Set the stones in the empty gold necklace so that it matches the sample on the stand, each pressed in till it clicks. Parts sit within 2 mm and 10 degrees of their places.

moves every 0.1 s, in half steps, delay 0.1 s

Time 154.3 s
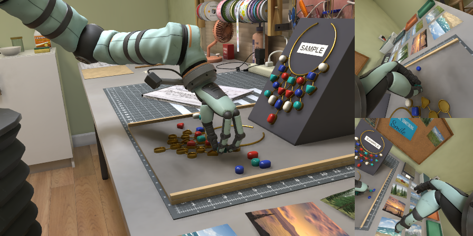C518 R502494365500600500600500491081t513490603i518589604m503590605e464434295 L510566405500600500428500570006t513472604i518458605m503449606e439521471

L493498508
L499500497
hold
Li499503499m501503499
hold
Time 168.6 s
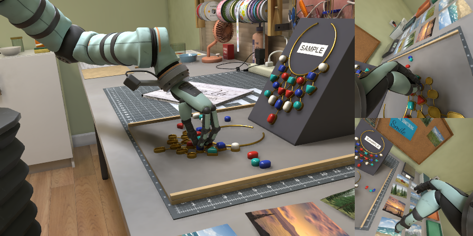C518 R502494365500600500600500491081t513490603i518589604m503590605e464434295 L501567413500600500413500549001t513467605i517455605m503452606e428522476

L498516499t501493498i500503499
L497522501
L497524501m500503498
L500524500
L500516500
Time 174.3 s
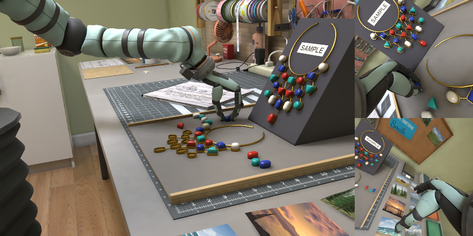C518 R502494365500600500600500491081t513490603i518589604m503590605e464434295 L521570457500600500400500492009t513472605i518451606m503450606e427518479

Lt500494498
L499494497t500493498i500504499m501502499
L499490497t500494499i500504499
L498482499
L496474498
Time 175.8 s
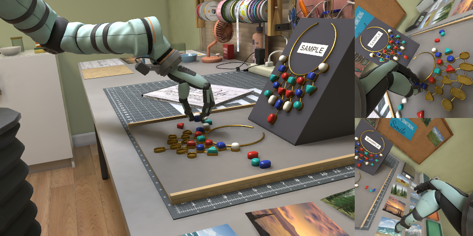C518 R502494365500600500600500491081t513490603i518589604m503590605e464434295 L500563438501600500400501507008t513471605i518451606m504450605e417516483

L470508472500510500500
L480504482
L490500490499502502500
L496500495
hold
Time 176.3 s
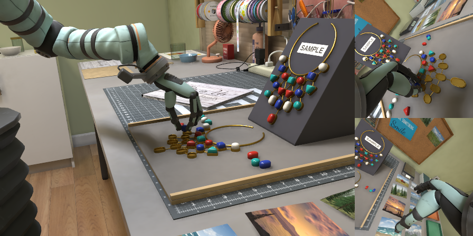C518 R502494365500600500600500491081t513490603i518589604m503590605e464434295 L494565433500600500401500513008t513471605i518451606m504450605e413518482

hold
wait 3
L498506499
L499514497
L499512497t501494498
L498508499
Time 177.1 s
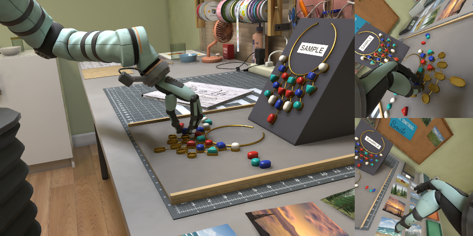C518 R502494365500600500600500491081t513490603i518589604m503590605e464434295 L495568433500600499401500513008t513471605i518451606m504450605e413520482

L498504499501500498500
hold
hold
hold
L496498498t500497499i500502499m500501500
Lt500499500i500499500m500500501
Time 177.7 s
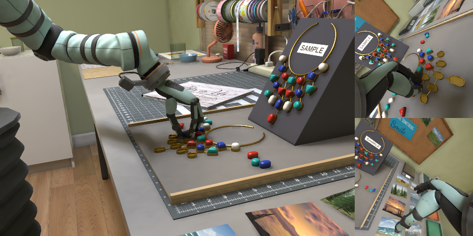C518 R502494365500600500600500491081t513490603i518589604m503590605e464434295 L495569433501600500401501513008t513471605i518451606m504450605e413520481

L498496499t500501500m500499500
Lt500502500i500498500m500498500
L498496499t500502500i500498500m500497500
L498494499t500503500i500497500m500497500
L498490499t500502500i500497500
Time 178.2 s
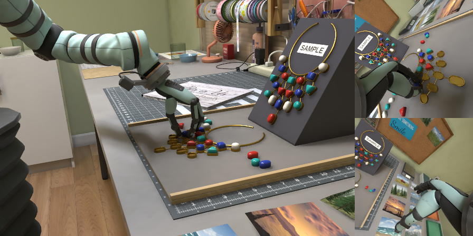C518 R502494365500600500600500491081t513490603i518589604m503590605e464434295 L495569433501600500401501513012t513473605i518449605m504448605e413520481

L498488499m500499500
L498490499
hold
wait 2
Lt500494500i500506500m500505500
hold
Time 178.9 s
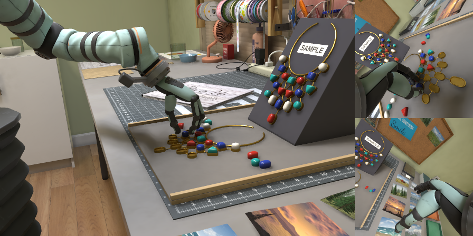C518 R502494365500600500600500491081t513490603i518589604m503590605e464434295 L495567433501600500401501513016t513475605i518446605m504446605e413519482

Lt500494500i500506500m500505500
Lt500494500i499506500m500505500
Li499506500m500505500
Lt500498499i500504499m500501500
Lt500494498i500504498m500501499
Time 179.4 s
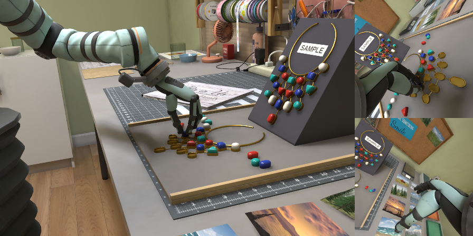C518 R502494365500600500600500491081t513490603i518589604m503590605e464434295 L495567433501600500401501513004t513469605i518453606m504452606e413519482

Lt500491496i500504497m500502498
L498504499t500494498m500501499
L498510499t500494498
L498516499
L498522499
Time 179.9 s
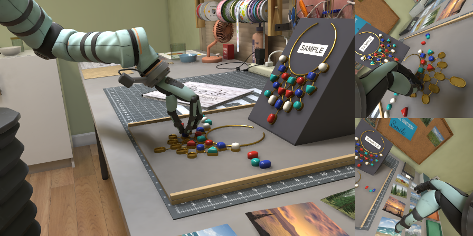C518 R502494365500600500600500491081t513490603i518589604m503590605e464434295 L495567433501600500401501513000t512467604i518456605m503452605e413520482

L500524500m500502499
L499524502
L501516503
L501504503
L501498503
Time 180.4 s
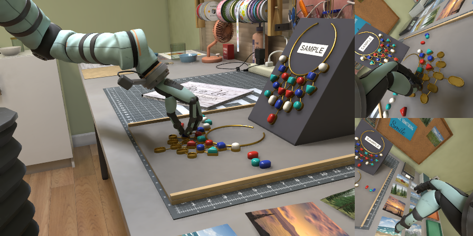C518 R501494365500600500600500491081t513490603i518589604m503590605e464435295 L495568432501600500401501513000t512466603i518455605m503451605e413520481

L500498500
hold
hold
hold
L498498499t501497498i499502499m500501499
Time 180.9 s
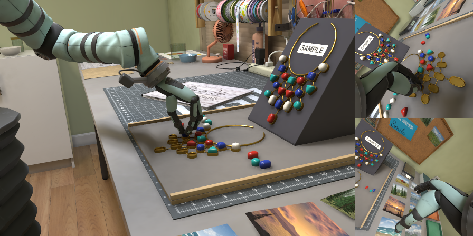C518 R502494365500600500600500491081t513490603i518589604m503590605e464434295 L495568433501600500401501513000t513466604i518455605m503452605e413520482

Lt500503500i500496500m500497500
L500496500t500509501i500490501m500493500
L500492500t500511501i500489501m500492500
L498484499t500512501
L497476501t500506500i500496500m500497500
L501470507500496500500
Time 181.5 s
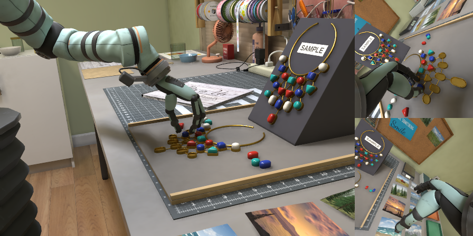C518 R502494365500600500600500491081t513490603i518589604m503590605e464434295 L495566433501600500401501513018t513476604i518445605m503444605e413519482

L505468519500488500500
L514474542500478500500
L521480562500470500500
L525488578500468500500
L528496586502468501500
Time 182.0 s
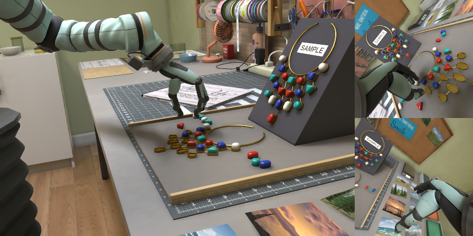C518 R502494365500600500600500491081t513490603i518589604m503590605e464434295 L498560442500600499400500497022t513478604i518444605m503443605e413515485

L525506578503468499500
L522510564501468498500
L514508544501474498500
L507504524503484499500
L503502511502492501500
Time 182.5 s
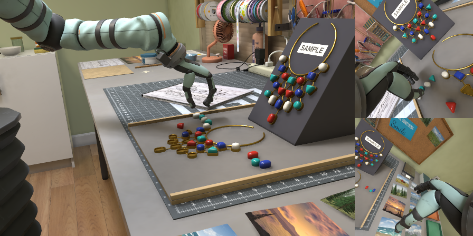C518 R502494365500600500600500491081t513490603i518589604m503590605e464434295 L505562462500600500405500469022t513478604i518444605m503443605e414515485

hold
hold
hold
hold
L498522499
L499542497
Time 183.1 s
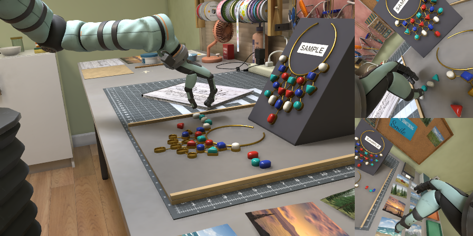C518 R502494365500600500600500491081t513490603i518589604m503590605e464434295 L506563463500600500406500465022t513478604i518444605m503443605e415515484

L499532497
L498514499
hold
hold
hold
Lt500495500i500505500m500504500
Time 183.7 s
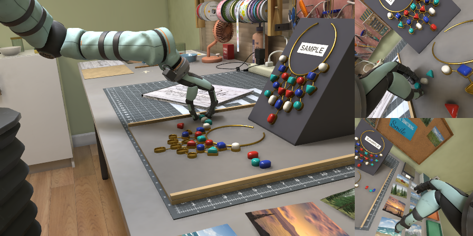C518 R502494365500600500600500491081t513490603i518589604m503590605e464434295 L506570463500600500406500466022t513478604i518444605m503443605e414519482

L499496497
Lt500495500i500505500m500505500
Lt500496500i500505500m500505500
Lt500496500i500505500m500505500
Lt500496500i500506500m500505500
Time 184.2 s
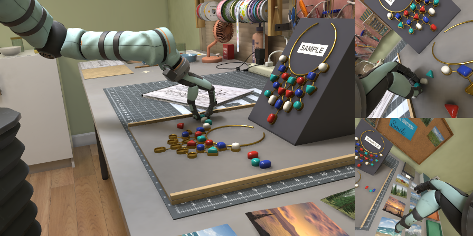C518 R502494365500600500600500491081t513490603i518589604m503590605e464434295 L506570463500600500406500466011t513473604i518450606m503449605e414519482

Lt500501500i500506500m500499500
Lt500496499i500503499m500501499
Lt500494498
Lt500492498i499502498m500503499
L496494498t501494499
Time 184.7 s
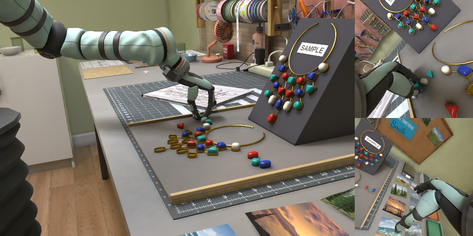C518 R502494365500600500600500491081t513490603i518589604m503590605e464434295 L506570463500600500406500466008t513472604i518453606m503450605e414519482

L496492498
L498486499
L498478499
L495472493499502497500
L489472483498508499500
